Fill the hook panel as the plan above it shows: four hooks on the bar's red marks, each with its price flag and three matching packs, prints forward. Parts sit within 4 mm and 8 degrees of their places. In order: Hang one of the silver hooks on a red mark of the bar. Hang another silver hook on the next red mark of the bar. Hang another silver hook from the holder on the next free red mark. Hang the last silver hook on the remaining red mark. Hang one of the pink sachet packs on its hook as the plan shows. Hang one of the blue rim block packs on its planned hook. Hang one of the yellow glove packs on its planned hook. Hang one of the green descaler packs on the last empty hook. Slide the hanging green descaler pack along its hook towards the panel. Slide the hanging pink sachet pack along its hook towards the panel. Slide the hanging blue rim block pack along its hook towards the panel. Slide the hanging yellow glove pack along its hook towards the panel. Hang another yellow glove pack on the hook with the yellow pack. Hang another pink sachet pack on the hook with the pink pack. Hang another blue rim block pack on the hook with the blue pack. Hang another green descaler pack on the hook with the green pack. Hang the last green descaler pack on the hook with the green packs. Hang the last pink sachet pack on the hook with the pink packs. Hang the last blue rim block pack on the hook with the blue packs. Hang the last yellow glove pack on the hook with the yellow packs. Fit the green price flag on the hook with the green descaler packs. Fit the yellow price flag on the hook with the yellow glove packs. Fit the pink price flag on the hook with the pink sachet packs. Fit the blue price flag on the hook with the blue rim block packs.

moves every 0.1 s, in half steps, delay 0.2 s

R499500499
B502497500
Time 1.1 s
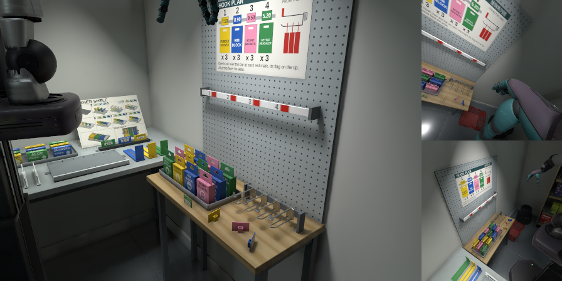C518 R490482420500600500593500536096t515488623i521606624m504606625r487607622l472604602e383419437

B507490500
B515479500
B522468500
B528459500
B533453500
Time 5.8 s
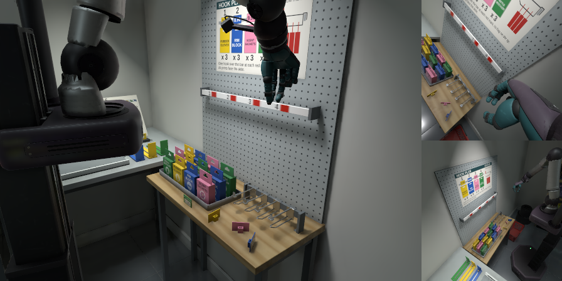C518 R543530424500600501551499586020t515529625i524563626m506564626r490540566l478539559e465423411

R493616598501456499500t500507499i499497500m500496500r500500499l501500499
R494616597501456499500t501511497i499495499m500494498r500500497l500501498
R494614597503456497500t500498501i500502500m500501500r500500499l500500499
R494616597504456498500r500500501l500500501
R494616597504454498500e582590555
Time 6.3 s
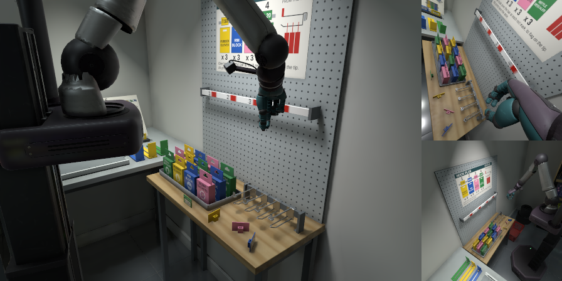C518 R542553444500600502522498597007t515537623i523558625m506559624r490540565l479539558e484434421

R494616597503454500500r500500502
R494616597501454499500t500499500
R493616595501456499500
R494616594503456497500
R494616594503456497500e544622561
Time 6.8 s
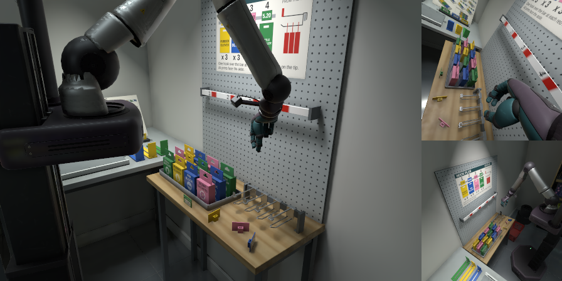C518 R541576463500600503491497600016t515531625i523562625m506562625r490540566l479539559e500452431

R495618592503454497500e535628563
R495618592501454499500e525636565
R496618585501454499500e520644558
R497614575503456500500e513646549
R499602558503464500500
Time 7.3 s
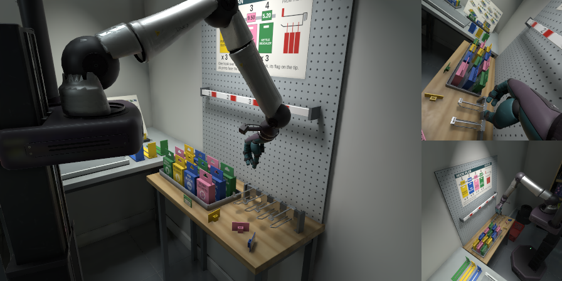C518 R541600482500600504461496592016t515531624i523562625m506562625r490540566l479539559e509475443

R501586538501474499500
R503558521501486499500
R500532508
hold
hold
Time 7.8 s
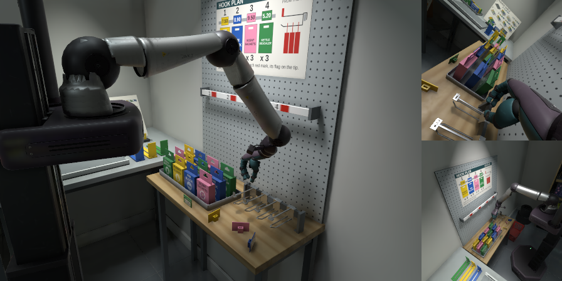C518 R541620494499600504441496580016t515531624i523562625m506562625r490540566l479539559e511501450

hold
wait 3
R498496496
hold
hold
hold
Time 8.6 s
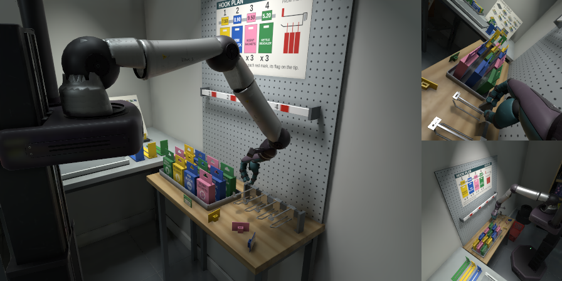C518 R541621494499600505441495580016t515531624i523562625m506562625r490540566l479539559e511501450

R498512496
R495524493
R494536492500498500500
R492538491
R495538493
R496536496
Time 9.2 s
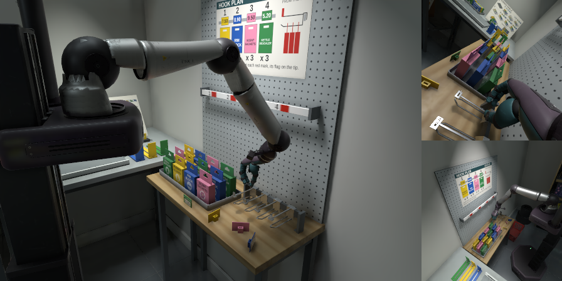C518 R540625494499600505440495580016t515531624i523562625m506562625r490540566l479539559e511505450

R497524497501500499500
hold
hold
hold
hold
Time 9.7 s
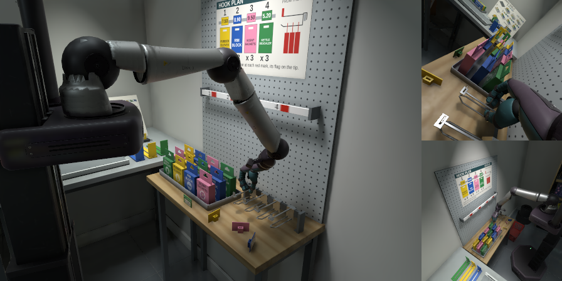C518 R540630493499600505440495580016t515531624i523562625m506562625r490540566l479539559e512509449

Rt500505500i500496500m500496500
hold
Rt500505500i500495500m500496500
Rt500505500i500495500m500496500
Rt500504500i500495500m500496500
Rt500503500i500495500m500496500
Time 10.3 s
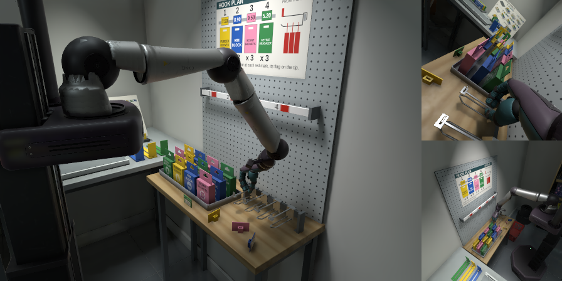C518 R540630493499600505440495580007t515536624i523558625m506558625r490540566l479539559e512509449

Rt500499500i500495500m500496500
Ri500500499m500495500
Rt500506498i499498499m500499499r500500499
R500500497t501512496i499497498m500499498r500500497l500500498
Rt501513496l501500497
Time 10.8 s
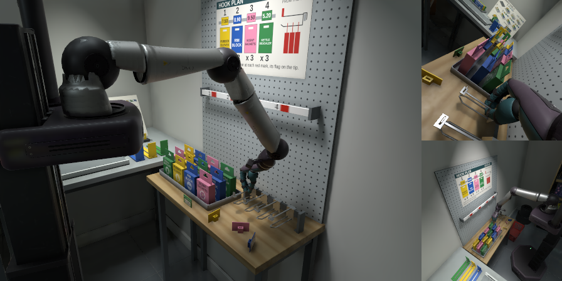C518 R540630493499600505440495580002t515536625i524553626m506553626r490540566l479539559e512509449

Rt501510497m500497499r500500497
R499496499i499495499m500497499r500500497l501501497
R499494499i499495498r500500497
R499482499r500500497l500500498
R499466499r500500497l500500498e496472507
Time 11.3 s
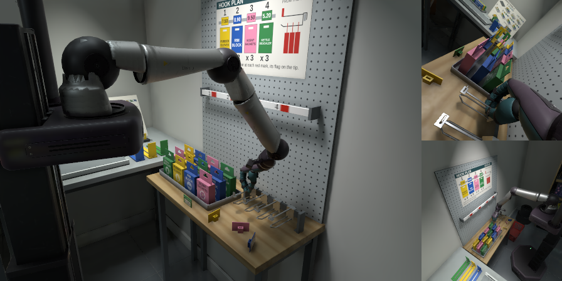C518 R540630493499600505440495580000t515539624i524554626m506554625r490540562l479540556e512509449

R499450499
R497442500r500501497l500501498
R496440502
R493442505
R489440512i499496499m500496498r499501499l500501499
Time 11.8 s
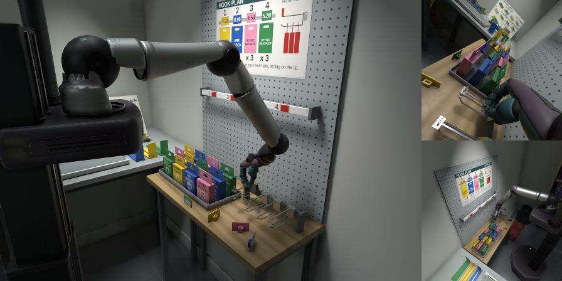C518 R540623494499600505440495580000t515539624i524554625m506555625r491540558l479540553e511501450

R483438519
R475428531e474440520
R464416546m499496498r500502499l500501499e465432527
R454406561e455426532
R446398572e448420531
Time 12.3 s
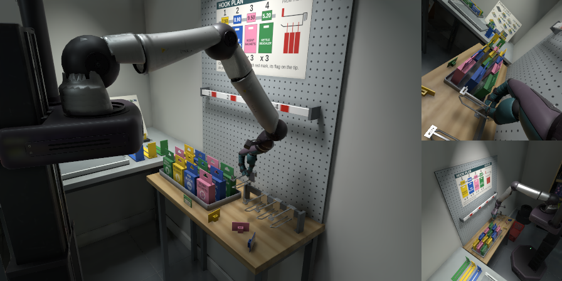C518 R538613496499600505440495580000t515539624i524554626m507554625r490541557l478541551e509492451

R441396578e444422530
R439394583e439426529
R438396584e438432528
R437396586e436438526
R435396587e436444523
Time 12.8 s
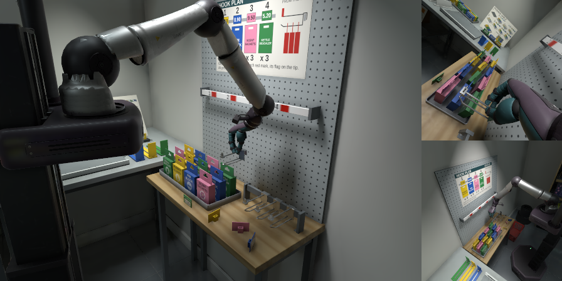C518 R526592512499600505440496580000t515539624i524554626m506554625r490543556l478542551e496474458

R435396587e435448522
R435396587
R435396587501500501500
R435398587
R435398587
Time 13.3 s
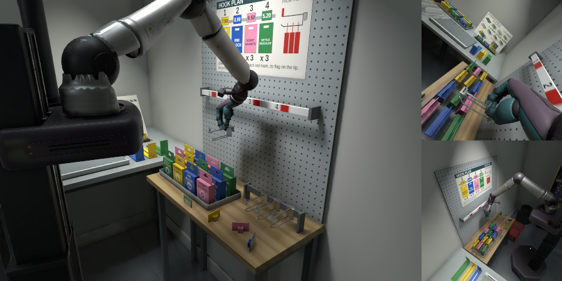C518 R514572530499600505440496580000t515539624i524554626m506554625r490543556l478542551e483463462

R437398588
R437398588e445486523
R440398591
R446400594
R458412592
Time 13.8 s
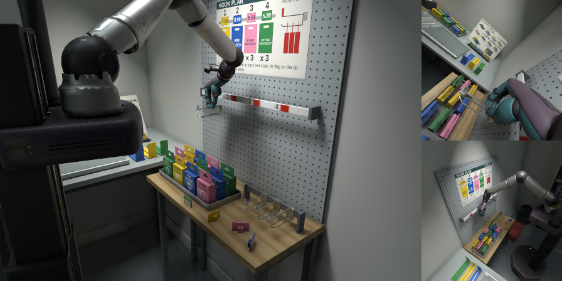C518 R503554546499600505440495580000t515539624i524554626m506554625r490543556l478542551e475458465

R475426588
R497448575
R516472560
R522490538
R518498519
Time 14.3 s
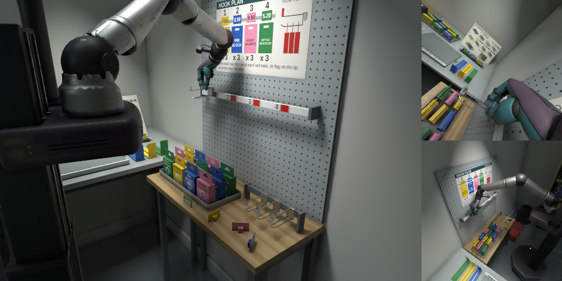C518 R496537566499600505440495580000t515539624i524554626m506554625r490543556l478542551e471466471

hold
Rt501508498i499495498
hold
hold
hold
